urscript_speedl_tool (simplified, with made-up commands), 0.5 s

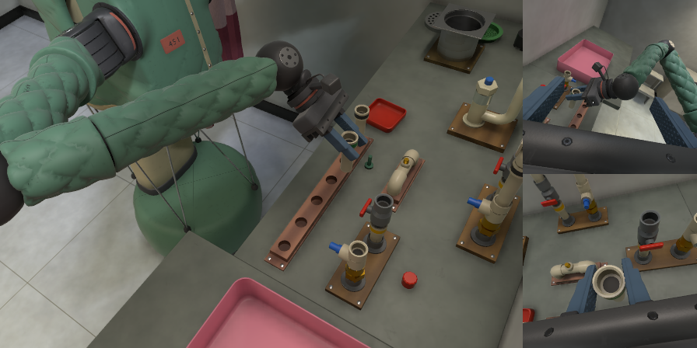R 127 631 575, 66 65 -39, -51 0 -86, 31. L 167 365 808, -44 26 -86, -90 -18 40, 110. Base. Camera 817, -6 77 64, 100 8 0

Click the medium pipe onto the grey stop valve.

right: speedl(in_tool([0.177, 0.105, 0.039, -0.06, 0.00, 0.06]), a=5)
right: rq_move(211)
left: speedl(in_tool([0.000, 0.000, 0.001, 0.00, 0.00, 0.00]), a=5)
left: rq_move(0)
set_base([0.000, 0.000, 0.000])
